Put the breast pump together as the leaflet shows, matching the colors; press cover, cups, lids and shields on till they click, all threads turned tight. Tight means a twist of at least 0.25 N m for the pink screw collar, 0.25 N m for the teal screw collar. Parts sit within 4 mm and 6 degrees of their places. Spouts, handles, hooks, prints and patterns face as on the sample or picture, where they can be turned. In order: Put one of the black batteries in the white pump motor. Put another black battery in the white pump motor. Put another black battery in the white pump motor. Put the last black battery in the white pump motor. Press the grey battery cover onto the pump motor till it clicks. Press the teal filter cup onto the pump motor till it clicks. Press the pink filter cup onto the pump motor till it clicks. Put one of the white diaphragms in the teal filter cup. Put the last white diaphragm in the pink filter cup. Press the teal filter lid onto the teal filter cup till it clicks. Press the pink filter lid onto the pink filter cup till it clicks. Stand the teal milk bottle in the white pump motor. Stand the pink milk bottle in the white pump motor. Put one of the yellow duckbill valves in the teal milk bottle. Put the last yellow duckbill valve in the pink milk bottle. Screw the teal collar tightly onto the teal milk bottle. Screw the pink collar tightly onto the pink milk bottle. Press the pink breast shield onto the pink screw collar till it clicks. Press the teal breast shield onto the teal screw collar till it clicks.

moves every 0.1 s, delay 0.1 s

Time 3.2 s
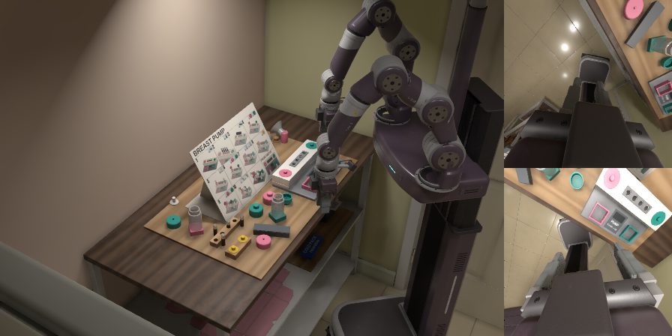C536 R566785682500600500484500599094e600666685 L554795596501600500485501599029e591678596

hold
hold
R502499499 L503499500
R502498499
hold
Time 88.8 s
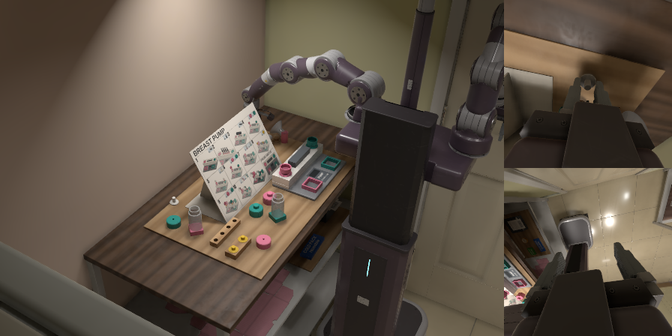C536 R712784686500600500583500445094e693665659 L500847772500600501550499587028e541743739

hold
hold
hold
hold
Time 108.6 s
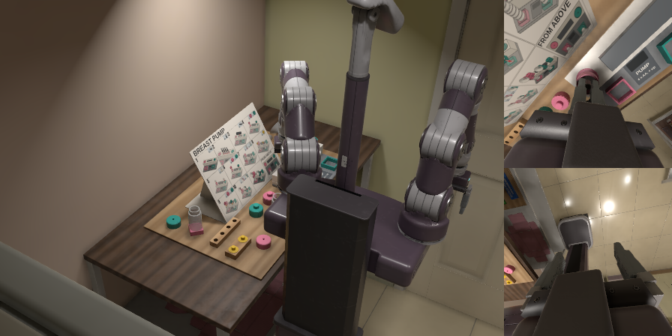C536 R646784586500600500585500447094e628664560 L532827701500599515600500501012e533709659

hold
hold
hold
L500494498
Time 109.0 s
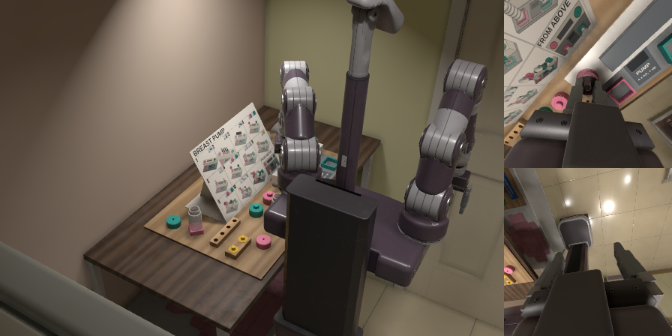C536 R646784586500600500585500447094e628664560 L532828702500599514600500501022e533709659

L501487498
L497483493500499500500
L489482484499498500500
L480486473499496500500
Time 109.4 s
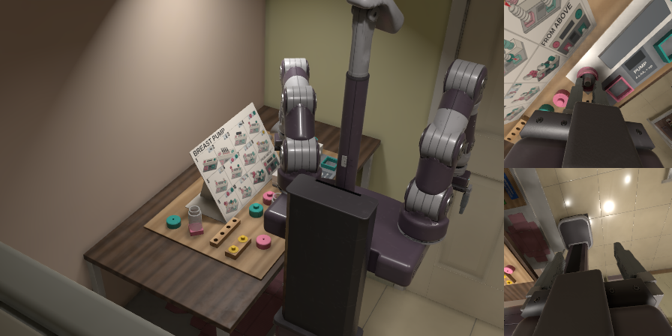C536 R646784586500600500585500447094e628664560 L530822698499599514600500502022e531703656

L473492465499495500500
L468497460498494501500
L466498459498494501500
L466498459498494501540
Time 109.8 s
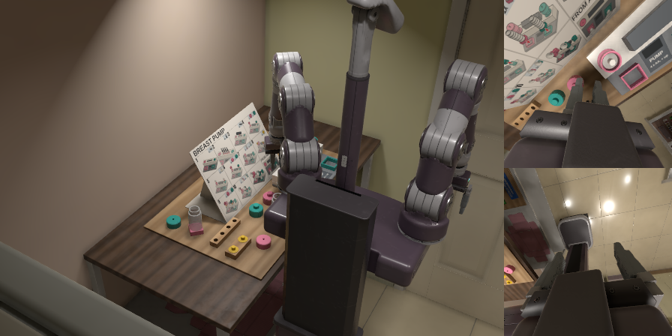C536 R646784586500600500585500447094e628664560 L519820685498599513600501509022e522697650

L465498460497494501540
L464497460497494500526
L462497461497494500500
L460497463498494500500
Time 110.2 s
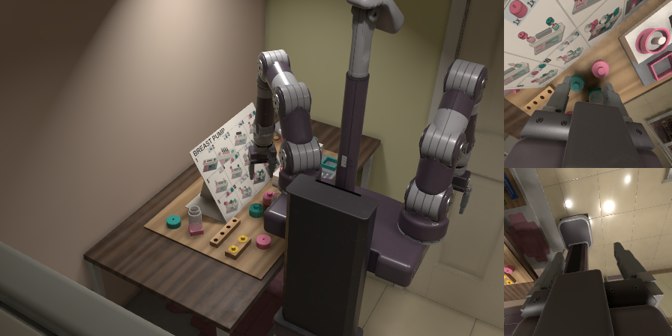C536 R646784586500600500585500447094e628664560 L501819666496600509598502519068e510694644

L459498464498494500500
Re500500499 L458498466497494500500e466497482
L457497467498493500500e466498480
Re501499500 L455497469498493500500e467499478
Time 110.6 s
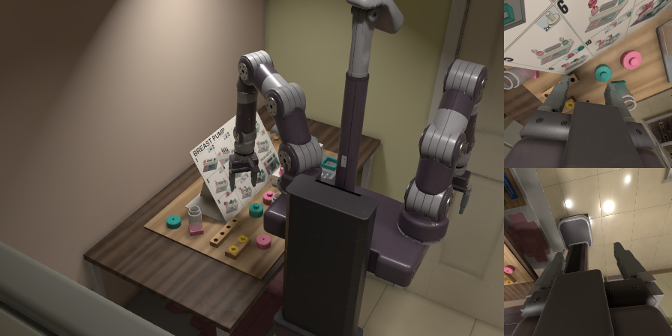C536 R646784586500600500585500447094e628664560 L486818653496600506596502527068e496692636

L454497472498494499500
L451497476498494499500
L450497479498494500500
L450499484498494500500
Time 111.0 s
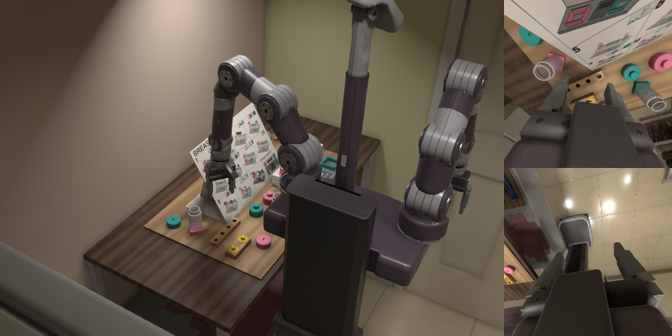C536 R646784586500600500585500447094e628664560 L466817643498600503593501536068e483693626

L449501489499494500500
L450504495499494500500
L450507501499494500500
L453514505499494500500
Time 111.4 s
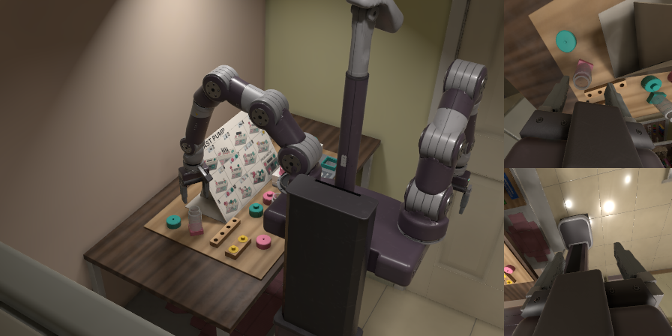C536 R645784586500600500585500447094e628664560 L444819639499600501590500544068e473701622

L460524508499495500500
L471531508500496500500
L482533506
L490528504500499501500
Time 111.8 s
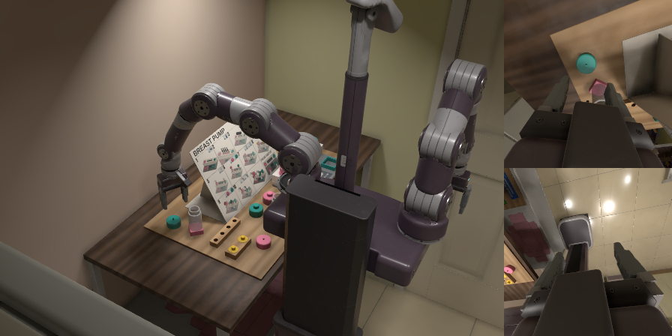C536 R645784586500600500585500447094e628664560 L429830642501600500587499550068e465718623

L496519502500499501500
L499511501
hold
hold
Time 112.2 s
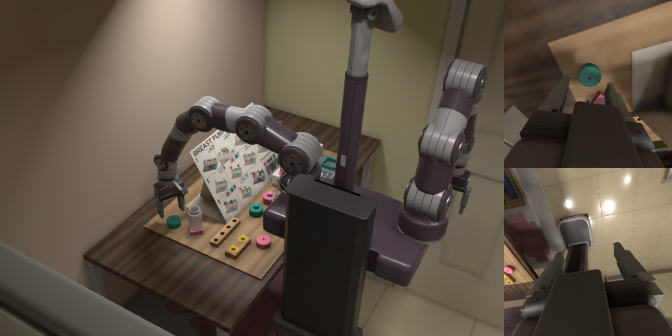C536 R646784586500600500585500447094e628664560 L427838643500600500586500551068e464724624

hold
L502505500
L503511500
L503514500
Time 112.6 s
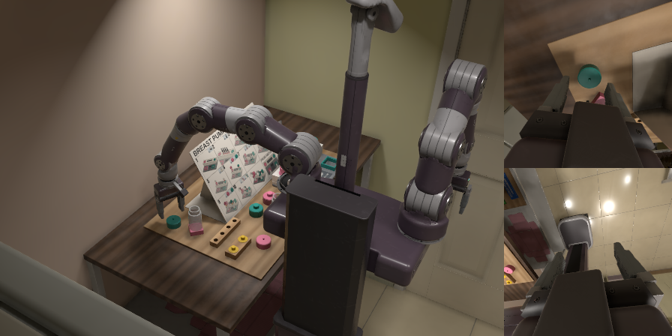C536 R646784586500600500585500447094e628664560 L427839643500600500586500551068e464726625

L502515501
L502516500
L501515500
L501512499
